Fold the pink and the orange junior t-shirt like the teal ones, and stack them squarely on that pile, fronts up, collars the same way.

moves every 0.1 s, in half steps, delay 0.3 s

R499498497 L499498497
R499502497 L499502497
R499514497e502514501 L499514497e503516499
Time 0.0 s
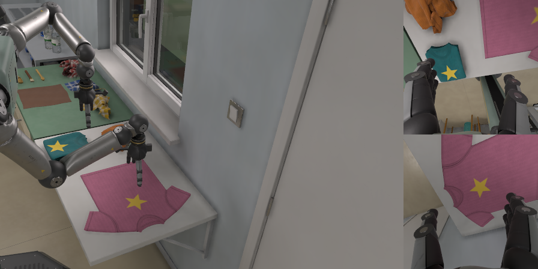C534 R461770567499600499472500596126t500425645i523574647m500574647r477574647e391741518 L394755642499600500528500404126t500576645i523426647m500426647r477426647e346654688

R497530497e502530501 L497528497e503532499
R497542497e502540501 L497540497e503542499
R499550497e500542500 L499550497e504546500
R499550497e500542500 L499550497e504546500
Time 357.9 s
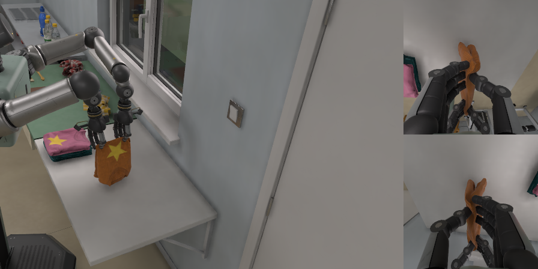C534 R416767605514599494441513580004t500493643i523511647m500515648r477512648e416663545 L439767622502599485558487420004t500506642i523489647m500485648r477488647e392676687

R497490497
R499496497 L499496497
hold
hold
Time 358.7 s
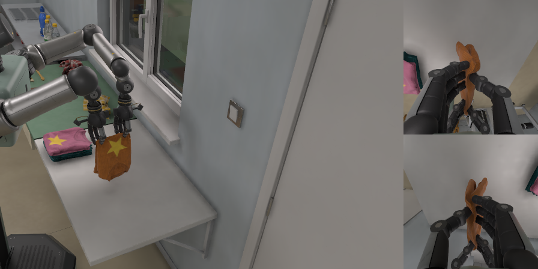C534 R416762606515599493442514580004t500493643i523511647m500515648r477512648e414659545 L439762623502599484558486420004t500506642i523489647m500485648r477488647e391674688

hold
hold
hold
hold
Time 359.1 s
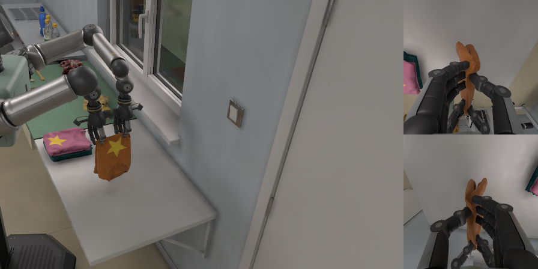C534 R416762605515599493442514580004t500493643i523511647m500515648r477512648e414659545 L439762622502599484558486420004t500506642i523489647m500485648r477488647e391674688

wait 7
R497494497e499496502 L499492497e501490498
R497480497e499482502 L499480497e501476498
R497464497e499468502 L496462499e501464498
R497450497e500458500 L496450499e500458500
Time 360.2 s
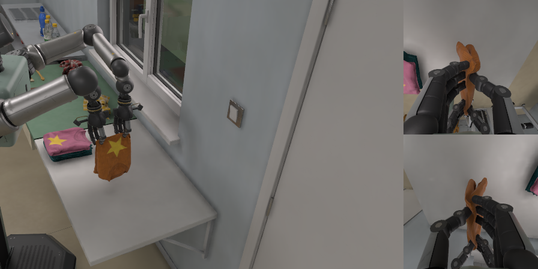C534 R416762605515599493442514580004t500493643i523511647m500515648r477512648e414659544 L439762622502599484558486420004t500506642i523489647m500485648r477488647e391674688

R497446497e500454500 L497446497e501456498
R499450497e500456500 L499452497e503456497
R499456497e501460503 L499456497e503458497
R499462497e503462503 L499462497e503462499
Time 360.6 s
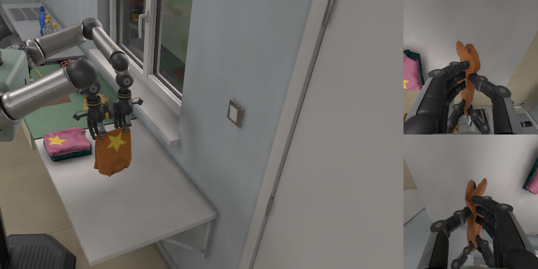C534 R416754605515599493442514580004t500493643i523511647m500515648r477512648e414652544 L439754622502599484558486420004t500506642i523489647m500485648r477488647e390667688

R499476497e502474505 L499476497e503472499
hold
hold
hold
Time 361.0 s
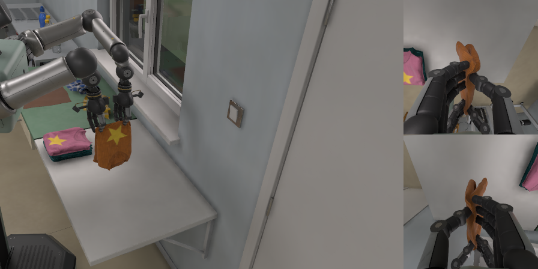C534 R416745605515599493442514580004t500493643i523511647m500515648r477512648e414643544 L439745622502599484558486420004t500506642i523489647m500485648r477488647e391657688

hold
hold
hold
hold
R503498497500496500500 L501498503500496500500
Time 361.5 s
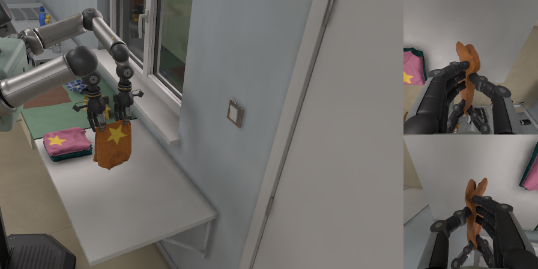C534 R416745605515599493442514580004t500493643i523511647m500515648r477512648e414641545 L439745622502599484558486420004t500506642i523489647m500485648r477488647e391656688

R511498498498490499500 L504498506498490499500
R520498497498484499500 L510498508498484499500
R525500494499480497500 L513498511499478497500
R534498494497474497500 L517498513497472497500
R541498492497468497500 L519498511497468497500
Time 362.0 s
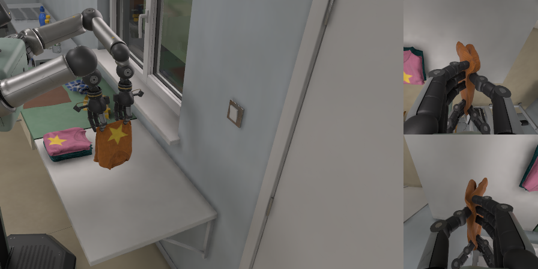C534 R418745605515599493439515578004t500493643i523511647m500515648r477512648e414641544 L440745623502599483561485422004t500506642i523489647m500485648r477488647e390656689

R544498491498466495500 L519498511497468497500
R547498489498466495500 L521498508498468495500
R550498486498466495500 L521498506498466495500
R547498488499468497500 L519496505500466496500
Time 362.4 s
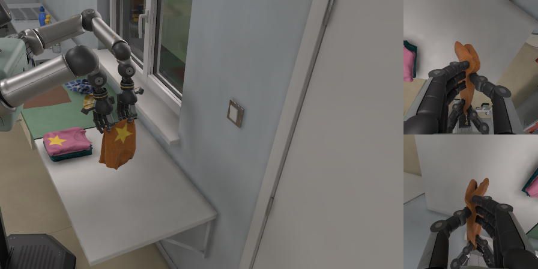C534 R425745604518598494425517564004t500493643i523511647m500515648r477512648e414640543 L444745626508598482575483436004t500506642i523489647m500485648r477488647e389658691

R548498486499468497500 L518496502500466496500
R549498484500466496500e501492479 L516498497498466495500
R549498482500466496500 L517500494498466495500
R547496481500466496500 L517498489500466496500
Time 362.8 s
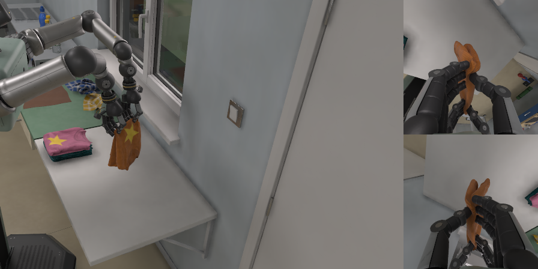C534 R436745603522598497412521543004t500494643i523511647m500515648r477512648e415640539 L449745628515598484588479457003t500506642i523489647m500485649r477488647e389659692

R551498478500466494500 L518496485500466496500
R551498478500468494500 L518498481500468496500
R542498479500472496500 L515498482500472496500
R534498483500476496500 L511498483501476496500
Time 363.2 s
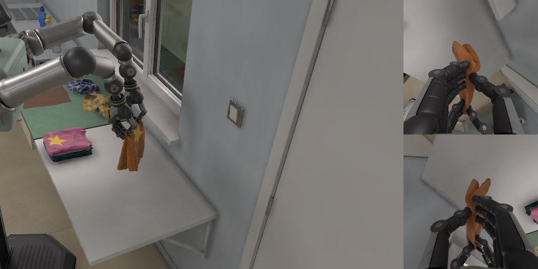C534 R446745600524597502405523523004t500494642i523511647m500515648r477512648e415638534 L453745628521597487595476478003t500505642i523489647m500485649r477488647e390660691

R526496488501482496500 L507498488501482496500e515496478
R516498491501488498500 L503498491501488498500e511496483
R507498494501494498500 Le505498491
L497498497500498500500
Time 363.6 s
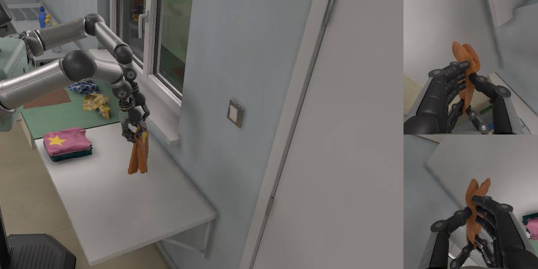C534 R457745596527596508404527499003t500494642i523511647m500516648r477512648e416638528 L457745624527596493596473502003t500505642i523489647m500484649r477488647e394661686

R498498499500500500500
hold
R497498497
R497498497
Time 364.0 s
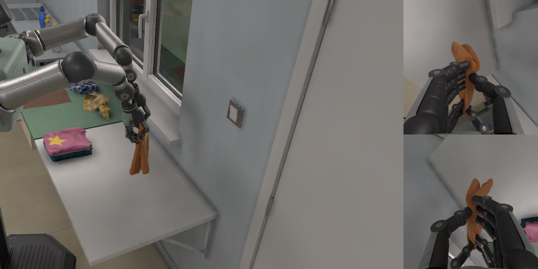C534 R460745595527596510404528493003t500494642i523511647m500516648r477512648e416638527 L458745623528596494596473507003t500505642i523489647m500484649r477488647e395660684

hold
B498501505
B492504516
B485508531
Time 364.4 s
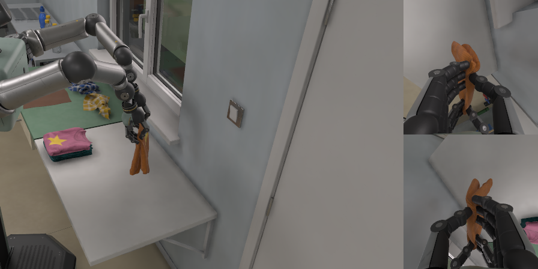C534 R460745595527596510404528493003t500494642i523511647m500516648r477512648e416638527 L458745623528596494596473507003t500505642i523489647m500484649r477488647e395660684

B479512545
B473514556
B468516565
B466517571
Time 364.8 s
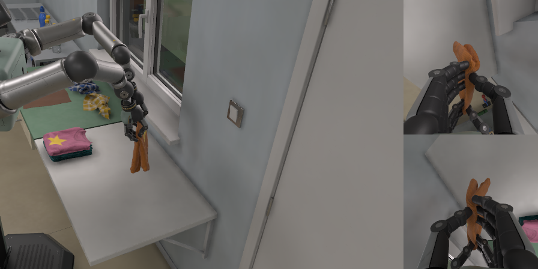C534 R458746599526596511404527490003t500494642i523511647m500516648r477512648e415638532 L455745627527596496596473510003t500505642i523489647m500484649r477488647e386660689

B465517573
B466517571
B467516568
B471514561
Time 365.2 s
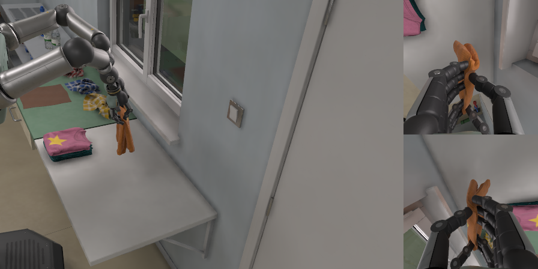C534 R434745633524596516408528471003t500495642i523511647m500516648r477512648e408638557 L426745661528596501592473529003t500505642i523489647m500484649r477488647e350660705

B476512552
B482509539
B489506524
B495503510
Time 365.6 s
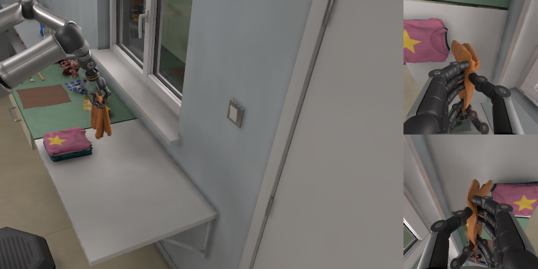C534 R405745661520596520416528453003t500495642i523511647m500516648r477512648e395638580 L391745686528596507584473547003t500505642i523489647m500484649r477488647e308660714

hold
hold
hold
hold
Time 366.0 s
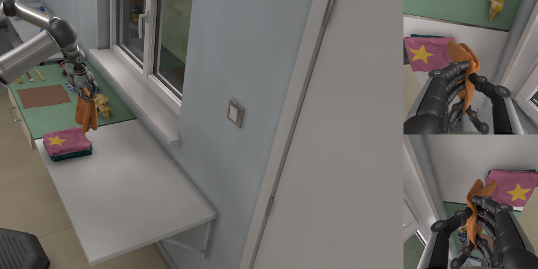C534 R392745670519596522420528446003t500495642i523511647m500516648r477512648e388639589 L376745694527596509580472554003t500505642i523489647m500484649r477488647e292660715

hold
hold
hold
hold
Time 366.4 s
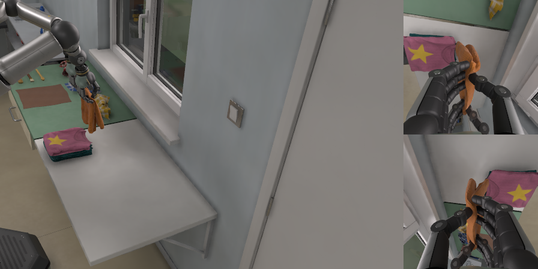C534 R393745670518596522420527447003t500495642i523511647m500516648r477512648e389638589 L377745693527596509580473554003t500505642i523489647m500484649r477488647e292660715

hold
hold
hold
hold
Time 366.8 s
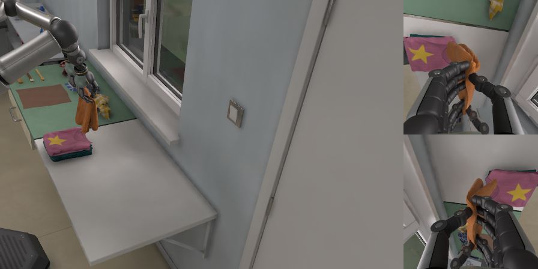C534 R392745670519596522420528447003t500495642i523511647m500516648r477512648e388638589 L377745694527596509580473554003t500505642i523489647m500484649r477488647e291660715

hold
hold
hold
hold
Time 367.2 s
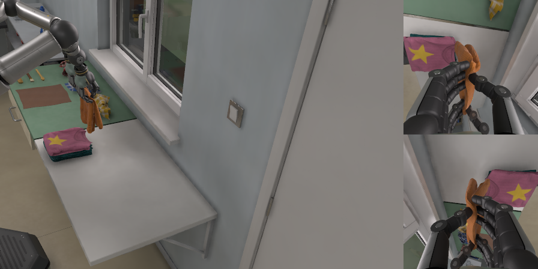C534 R392745670519596522420528447003t500495642i523511647m500516648r477512648e388638589 L377745693527596509580473554003t500505642i523489647m500484649r477488647e291660715

hold
hold
hold
hold
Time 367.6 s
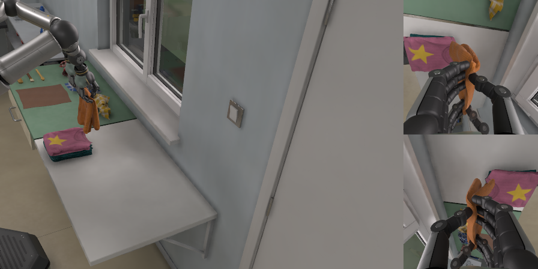C534 R393745670518596522420528447003t500495642i523511647m500516648r477512648e388638589 L377745693527596509580473554003t500505642i523489647m500484649r477488647e291660715

hold
hold
hold
hold
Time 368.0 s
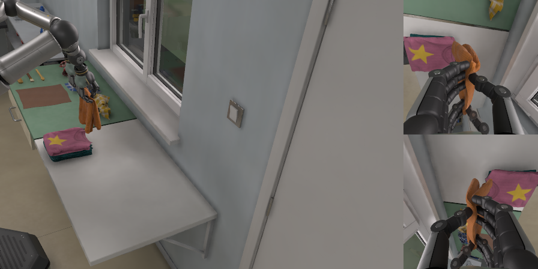C534 R392745670519596522420528447003t500495642i523511647m500516648r477512648e388638589 L377745693527596509580473554003t500505642i523489647m500484649r477488647e291660715

hold
hold
hold
hold
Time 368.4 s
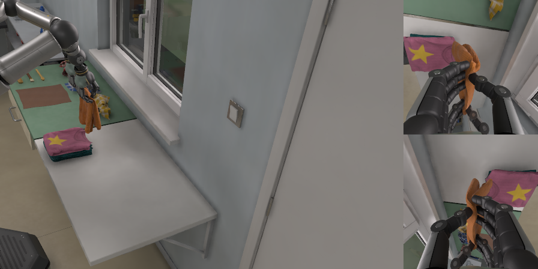C534 R392745670518596522420528447003t500495642i523511647m500516648r477512648e388638589 L377745693527596509580473554003t500505642i523489647m500484649r477488647e291660715

hold
hold
hold
hold
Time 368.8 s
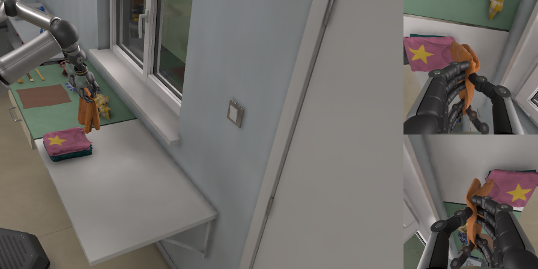C534 R392745670518596522420528447003t500495642i523511647m500516648r477512648e388638589 L377745693527596509580473554003t500505642i523489647m500484649r477488647e291660715

hold
hold
hold
hold
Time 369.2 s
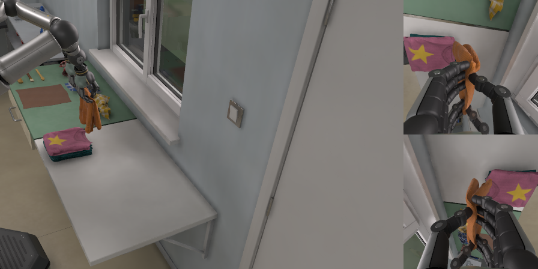C534 R392745670519596522420528447003t500495642i523511647m500516648r477512648e388638589 L377745693527596509580473554003t500505642i523489647m500484649r477488647e291660715

hold
R501502498 L501502498
R504506500 L504506500
R508510501 L508510503
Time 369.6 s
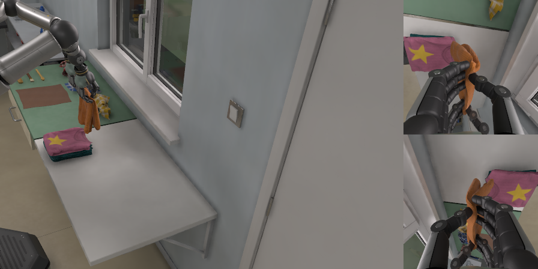C534 R392745670518596522420528447003t500495642i523511647m500516648r477512648e388638589 L377745693527596509580473554003t500505642i523489647m500484649r477488647e291660715

R511514504 L511514504
R515520506 L513520505
R516524504 L515524506
R516526504 L515526506
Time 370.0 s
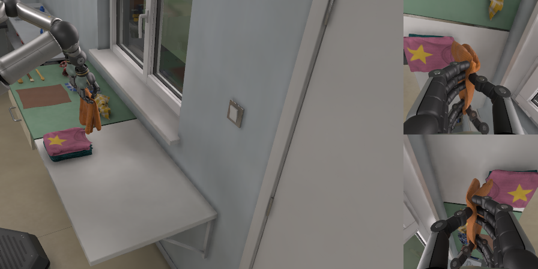C534 R393747670518596522420527447003t500495642i523511647m500516648r477512648e389640590 L378746694527596509580473554003t500505642i523489647m500484649r477488647e292661715

R513526505 L514526503
R509528503 L510528502
R504530500 L504530500501502498500
R501530498 L501532498
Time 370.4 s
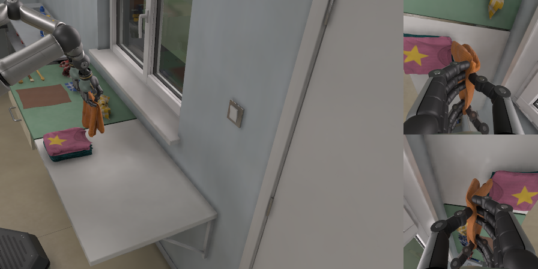C534 R397752672518596522420527447003t500495642i523511647m500516648r477512648e390644591 L381752696527596509580473554003t500505642i523489647m500484649r477488647e295664714

R497530497503500499500 L499530497501500498500
R494530493503500497500e515536501 L494528493501500496500
R492528488e515536499 L491526490501500496500
R484520486503500497500e509522499 L483520487503500497500
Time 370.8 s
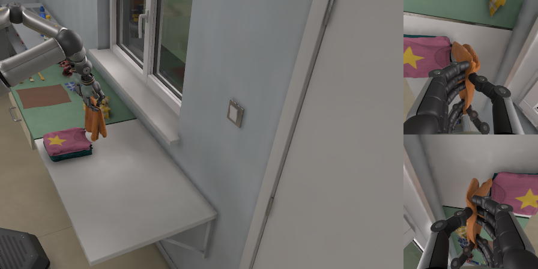C534 R399759673519596522420527447003t500495642i523511647m500516648r477512648e391648593 L383759696527596509580472553003t500505642i523489647m500484649r477488647e297668714

R477512483e510520497 L475512482
R471508481501500496500e513524494 L469508480501500496500
R471506481501500496500 L471506481501500496500
R471506481501500496500 L471506481
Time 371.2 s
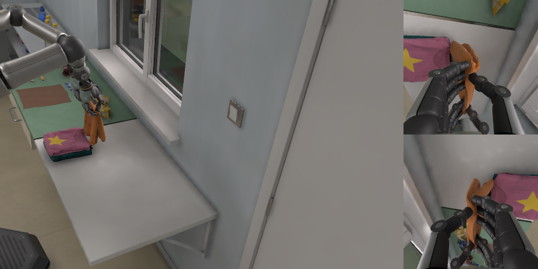C534 R397765671520595523421530447003t500495642i523511647m500516648r477512648e393654593 L381765695529595510580470553003t500505642i523489647m500484649r477488647e296671715

R471506481503500497500 L471506481503500499500
R471508481 L471508481503500497500
R472508479501500496500 L473508481503500497500
R473510480501500496500 L473510481501500496500
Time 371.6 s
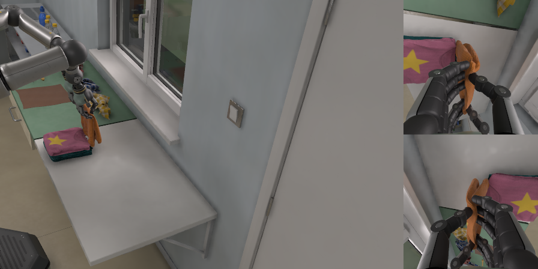C534 R391767667523594524421533448003t500495642i523511647m500516648r477512648e395656592 L375767691531594511579468552003t500505642i523489647m500484649r477488647e292672717

R473510481503500497500 L471512481502500494500
R473512481504500495500 L473512481504500495500e492506504
R473512481 L475512482503500497500e497504501
R477512483501500496500 L477510483503500497500e497506501
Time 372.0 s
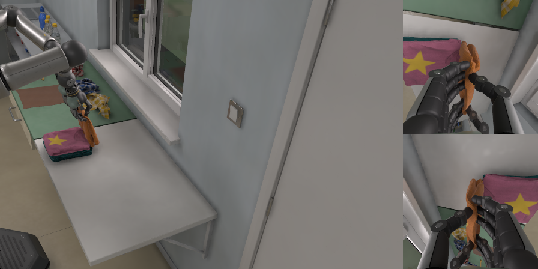C534 R385769664525593526422535448003t500495642i523511647m500516648r477512648e395657592 L369769687534593513578465552003t500505642i523489647m500484649r477488647e289674718

R482510485503500497500 L481508487501500496500
R485506488503500497500 L487506489501500496500
R490504492 L488506491
R493502495501500498500
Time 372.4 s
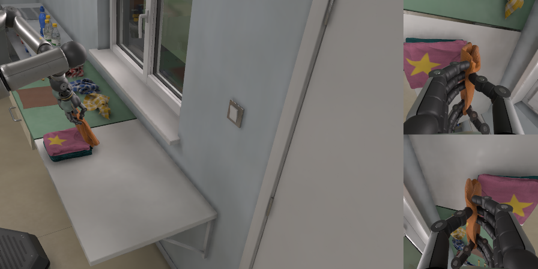C534 R380772661527592528423538449003t500495642i523511647m500516648r477512648e394659594 L364772684536592515577462551003t500505642i523489647m500484649r477488647e288675719

hold
hold
hold
hold
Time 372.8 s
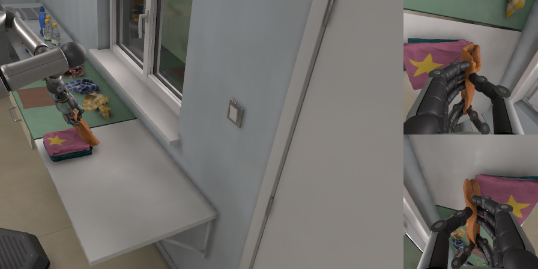C534 R378773659529591529424540449003t500495642i523511647m500516648r477512648e394660595 L362773683538591516576460551003t500505642i523489647m500484649r477488647e287676719

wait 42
R496500494 L495500496
R492504493 L492502493503500499500
R489508490501500498500 L487506489
R485510488 L483510487501500498500
R480512486501500496500e493504512 L480512486501498496500
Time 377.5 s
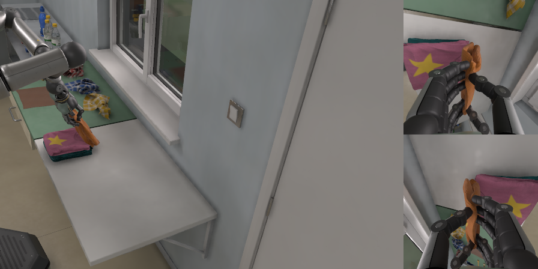C534 R377773659529591529424541449003t500495642i523511647m500516648r477512648e394660595 L361773683538591515576460551003t500505642i523489647m500484649r477488647e287676719

R477514483e489508517 L476516485
R475518482503500497500 L475516482503500497500
R475518482503500497500 L475518482503500497500
R475518482503500497500 L477518483503500497500
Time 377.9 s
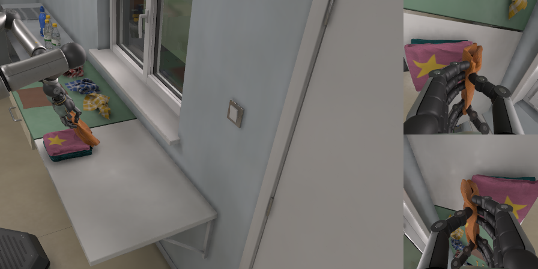C534 R374776657531590530425542450003t500495642i523511647m500516648r477512648e392661597 L358776681539590517575458551003t500505642i523489647m500484649r477488647e286678720

R477518483501500496500 L477518483501500496500
R478520483501500496500 L477520483502500494500
R476520485504500495500 L476520485504500495500
R477520483504500495500 L477520483503500497500
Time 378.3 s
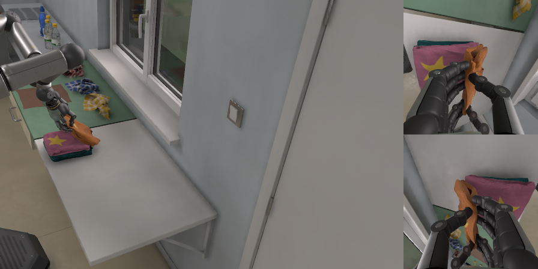C534 R369780654533589531426545450003t500495642i523511647m500516648r477512648e390664601 L353780678541589519574455550003t500505642i523489647m500484649r477488647e286682720

R478520483 L478520483503500497500
R478520483503500497500 L478520483504500495500
R478520483504500495500e489538517 L478520483504500495500
R478520483502500494500e494548511 L478520483502500494500
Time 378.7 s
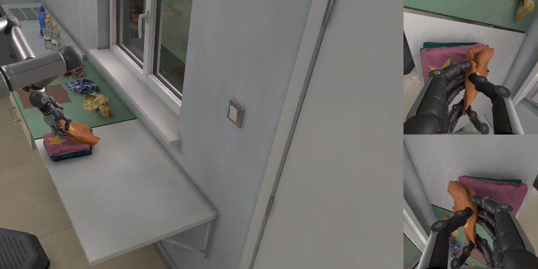C534 R364784651536587533427548451003t500495642i523511647m500516648r477512648e387669606 L348784674544587520573452549003t500505642i523489647m500484649r477488647e285686720

R478522485502500494500e489546513 L478520483501500496500
R478522485503500497500e486534514 L478522485503500497500
R478520483503500497500e481526516 L478520483
R477520481 L478520483501500496500
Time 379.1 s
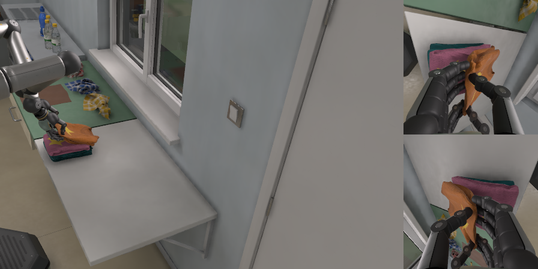C534 R360788648538586535428551452003t500495642i523511647m500516648r477512648e384677609 L344789672547586522571449548003t500505642i523489647m500484649r477488647e284692719

R478520483501500496500 L478518483
R478522483501500496500 L478520483501500498500e503506497
R478520483 L478520483503502499500
R482518485503500499500 L482518485
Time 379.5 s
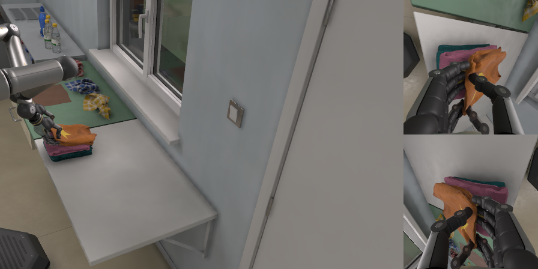C534 R355794645540584536430554453003t500495642i523511647m500516648r477512648e380683613 L339794669549584524570446547003t500505642i523489647m500484649r477488647e283696719

R485514488 L486516486501500498500
R488510491 L491510490
R492506493 L492504493
R494504493 L495502496
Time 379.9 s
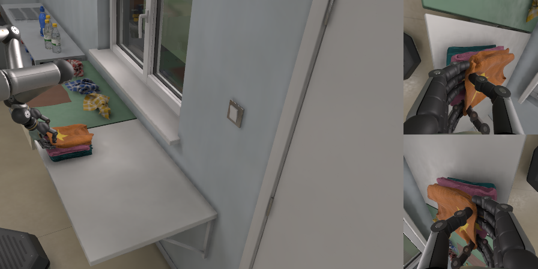C534 R351798643541583537431555453003t500495642i523511647m500516648r477512648e375689616 L335798666550583524570445546003t500505642i523489647m500484649r477488647e284698718

hold
hold
L499498497
hold
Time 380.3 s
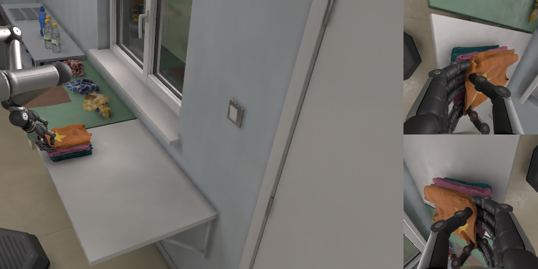C534 R349800641542583537431556454003t500495642i523511647m500516648r477512648e373692617 L333800665551583525569444546003t500505642i523489647m500484649r477488647e286697717

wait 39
Rt500491503i500541505m500496498r500540505 Lt500509504i500458505m500504498r500460505
Rt500485503i500604468m500499497r500603468 Lt500515504i500396468m500501497r500397468
Rt500479503i500597468m500503497r500599465 Lt500521504i500405472m500497497r500404468
Rt500477502i500553477m500509498r500554477 Lt500520501i500448478m500491498r500447477
Rt500486500i500509492m500512500r500512490 Lt500514500i500491492m500488500r500491492
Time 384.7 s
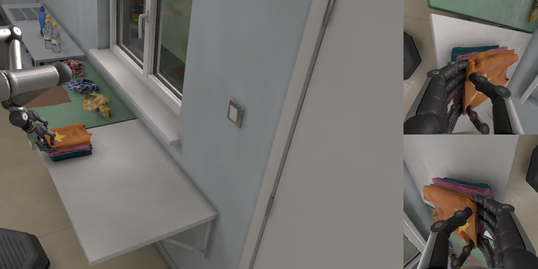C534 R349801641542583537431556454004t500494642i523516649m500516648r477517649e373692617 L333800665551583524569444546003t500505642i523484649m500484649r477483649e286697717

Rt500490500i500501500m500512501r500496504 Lt500510499i500501501m500488501r500499500
Rt500493499m500512501 Lt500509499m500488501
Rt500493500i500504496m500510501 Lt500508500m500490501r500496496
Ri500501499r500501499 Lt500506500m500493500r500499499
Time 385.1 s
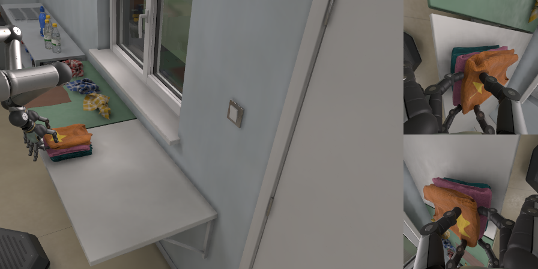C534 R349801641542583537431556454031t500472646i523601631m500521646r477606626e373692617 L333800665551583524569444546029t500526646i523398629m500479646r477399631e286697717

Rt500497500
hold
hold
hold
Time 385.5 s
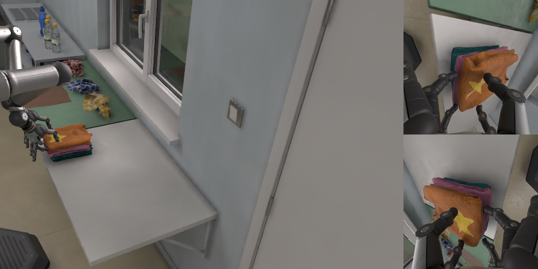C534 R349801641542583537431556454051t500465645i523603628m500533647r477601630e373692617 L333800665551583524569444546050t500535645i523397629m500467647r477397628e286697717

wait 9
L500498496
R496496494 L496496494
R491492490 L491494490499500502500
R489484490497500503500 L490484488496500505500
R491474490495502509500 L492474488495500509500
R498462495493502512500 L498462495494500511500e463538501
